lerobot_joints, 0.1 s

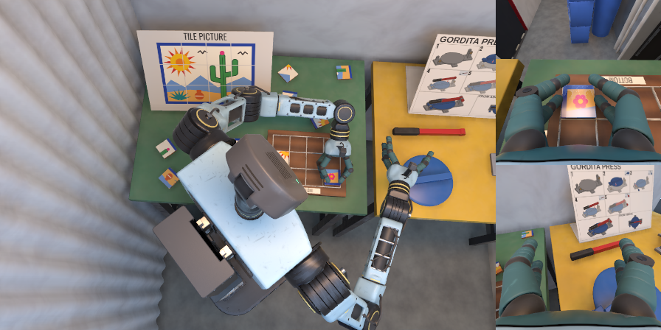R joints 8 33 -26 110 29 -26 95, 581 -121 149, 84 48 -26, 50 -87 0, 112, tips 19 -66 131, 19 66 131, -19 66 131, -19 -66 131. L joints 43 16 -59 71 98 -87 -2, 380 -37 49, -54 -60 -59, -74 67 0, 25, tips 19 22 130, 19 -19 130, -19 -32 131, -19 33 131. Torso joints 768. Base. Camera -63 -132 1368, 18 22 -96, 78 -62 0
{"right_j1.pos": 8.3, "right_j2.pos": 33.0, "right_j3.pos": -25.5, "right_j4.pos": 109.7, "right_j5.pos": 28.8, "right_j6.pos": -25.7, "right_j7.pos": 95.0, "right_grip.pos": 100, "right_thumb_x.pos": 18.6, "right_thumb_y.pos": -66.0, "right_thumb_z.pos": 131.1, "right_index_x.pos": 18.6, "right_index_y.pos": 66.0, "right_index_z.pos": 131.1, "right_middle_x.pos": -18.6, "right_middle_y.pos": 66.0, "right_middle_z.pos": 131.1, "right_ring_x.pos": -18.6, "right_ring_y.pos": -65.9, "right_ring_z.pos": 131.1, "left_j1.pos": 43.0, "left_j2.pos": 16.1, "left_j3.pos": -58.8, "left_j4.pos": 70.8, "left_j5.pos": 97.7, "left_j6.pos": -86.9, "left_j7.pos": -2.3, "left_grip.pos": 22, "left_thumb_x.pos": 18.6, "left_thumb_y.pos": 21.5, "left_thumb_z.pos": 130.4, "left_index_x.pos": 18.6, "left_index_y.pos": -19.3, "left_index_z.pos": 129.5, "left_middle_x.pos": -18.6, "left_middle_y.pos": -32.4, "left_middle_z.pos": 131.1, "left_ring_x.pos": -18.6, "left_ring_y.pos": 33.2, "left_ring_z.pos": 131.4, "t1.pos": 767.7, "forward.pos": 0.0, "left.pos": 0.0, "turn_left.pos": 0.0}

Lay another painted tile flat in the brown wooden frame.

{"right_j1.pos": 8.2, "right_j2.pos": 33.0, "right_j3.pos": -25.5, "right_j4.pos": 109.6, "right_j5.pos": 28.8, "right_j6.pos": -25.6, "right_j7.pos": 95.0, "right_grip.pos": 100, "right_thumb_x.pos": 18.6, "right_thumb_y.pos": -65.8, "right_thumb_z.pos": 131.2, "right_index_x.pos": 18.6, "right_index_y.pos": 65.7, "right_index_z.pos": 131.2, "right_middle_x.pos": -18.6, "right_middle_y.pos": 65.7, "right_middle_z.pos": 131.2, "right_ring_x.pos": -18.6, "right_ring_y.pos": -65.7, "right_ring_z.pos": 131.2, "left_j1.pos": 42.7, "left_j2.pos": 15.6, "left_j3.pos": -59.1, "left_j4.pos": 69.5, "left_j5.pos": 97.4, "left_j6.pos": -86.6, "left_j7.pos": -3.3, "left_grip.pos": 22, "left_thumb_x.pos": 18.6, "left_thumb_y.pos": 21.9, "left_thumb_z.pos": 130.4, "left_index_x.pos": 18.6, "left_index_y.pos": -19.1, "left_index_z.pos": 129.5, "left_middle_x.pos": -18.6, "left_middle_y.pos": -24.0, "left_middle_z.pos": 129.8, "left_ring_x.pos": -18.6, "left_ring_y.pos": 24.2, "left_ring_z.pos": 130.3, "t1.pos": 767.7, "forward.pos": -0.1, "left.pos": -0.1, "turn_left.pos": 0.0}
